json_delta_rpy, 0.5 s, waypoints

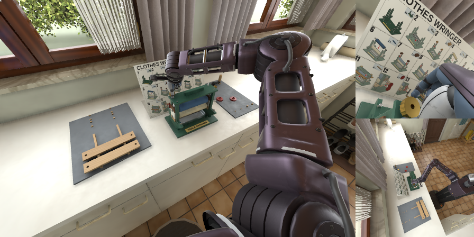R 578 -252 208, 1 -1 -100, 92 -39 1, 19, tips 12 17 104, 13 61 105, 5 36 61, -8 33 54, -18 33 49. Base. Head -28 46. Camera 122 -40 559, 61 -32 -72, -47 -88 0

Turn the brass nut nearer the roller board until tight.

{"arm": {"position": {"x": -1.3, "y": -0.2, "z": -0.4}, "rotation": {"roll": 0.2, "pitch": 0.6, "yaw": 38.1}, "grip": 0.25, "thumb": {"thumb_x": 0.9, "thumb_y": 1.0, "thumb_z": 0.0}, "index": {"index_x": 0.0, "index_y": 0.4, "index_z": 0.0}, "middle": {"middle_x": -0.5, "middle_y": 0.2, "middle_z": 0.3}, "ring": {"ring_x": 0.0, "ring_y": 0.0, "ring_z": 1.7}, "little": {"little_x": 0.6, "little_y": -0.1, "little_z": 1.8}}, "base": {"forward": 0.0, "left": -0.2, "turn_left": 0.0}}
